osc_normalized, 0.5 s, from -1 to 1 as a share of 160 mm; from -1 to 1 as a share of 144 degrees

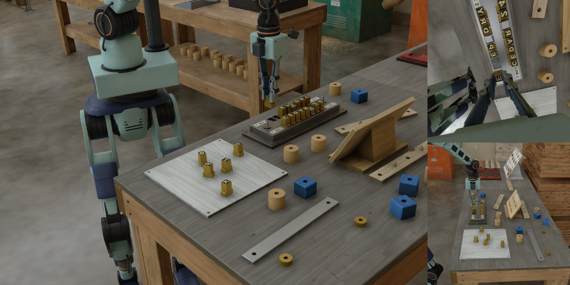R 356 375 115, 0 0 -100, 93 35 0, 19. Base. Camera 1637 -174 704, -85 24 -47, 31 95 -7

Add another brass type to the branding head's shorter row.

[-0.065, 0.132, -0.218, 0.000, 0.000, 0.000, 0.83, 0.000, 0.000, 0.000]
